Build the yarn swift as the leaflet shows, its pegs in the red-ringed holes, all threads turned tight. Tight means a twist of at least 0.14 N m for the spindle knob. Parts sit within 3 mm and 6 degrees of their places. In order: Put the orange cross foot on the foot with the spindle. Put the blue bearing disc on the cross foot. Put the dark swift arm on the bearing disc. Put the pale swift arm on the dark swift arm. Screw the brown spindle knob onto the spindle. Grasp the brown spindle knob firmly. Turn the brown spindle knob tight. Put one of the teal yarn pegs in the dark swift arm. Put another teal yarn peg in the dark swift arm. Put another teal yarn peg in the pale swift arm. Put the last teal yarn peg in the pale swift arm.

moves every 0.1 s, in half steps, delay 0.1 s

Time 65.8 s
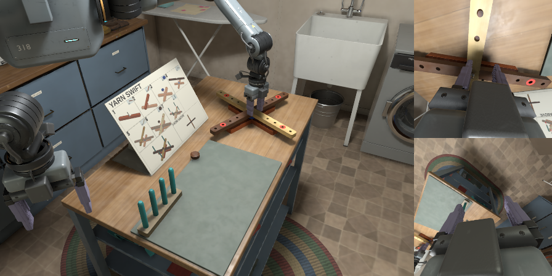C538 R428618345500600500406500465094e368562400 L545679527500600500422500438049e502561563

L424494433e502504500
L424498433500502502500e509504489
L424500433500504502500e513508483
L424500433
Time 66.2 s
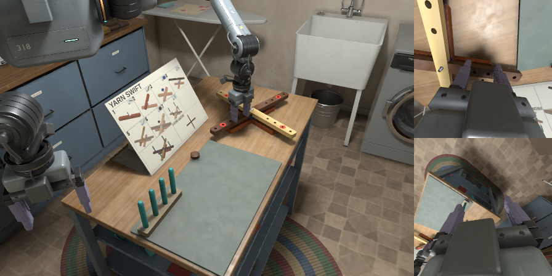C538 R428618345500600500406500465094e368562400 L528678512500600500420500439053e502561563

L422500433500504500500
L422500433500504500500
L424502433
L424504435500504502500
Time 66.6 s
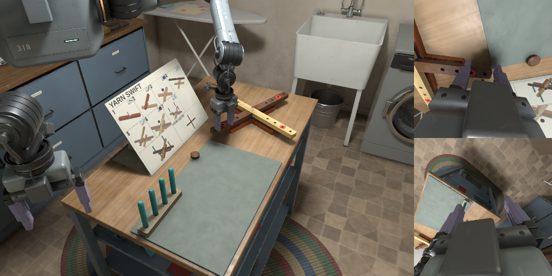C538 R428618345500600500406500465094e368562400 L511678497500600500419500442053e507562556

L424506435
L426508435500504500500
L430516439
L437522446
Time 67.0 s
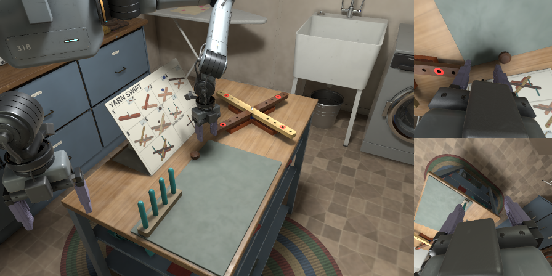C538 R428618345500600500406500465094e368562400 L494679483500600500417500444053e514565539

L458524463
L477524479
hold
L498504498
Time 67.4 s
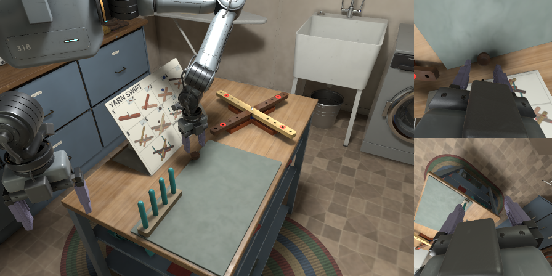C538 R428618345500600500406500465094e368562400 L484684475500600500417500444053e518569523

hold
L500500500
hold
hold
L502510498
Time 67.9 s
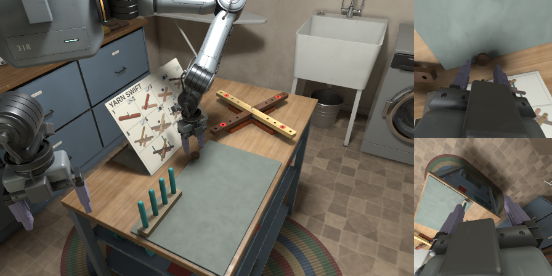C538 R428618345500600500406500465094e368562400 L484685474500600500417500444053e518569523

L504522496
L502532498
L500534500
L500528500
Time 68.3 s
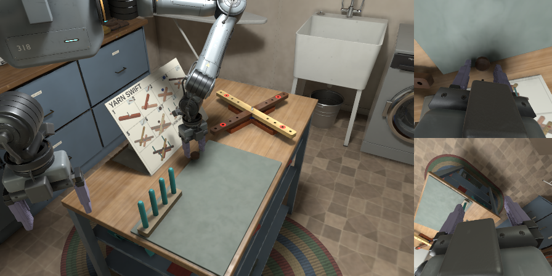C538 R428618345500600500406500465094e368562400 L484690474500600500417500444053e518571520

L500518500
L502510500
hold
L500500500
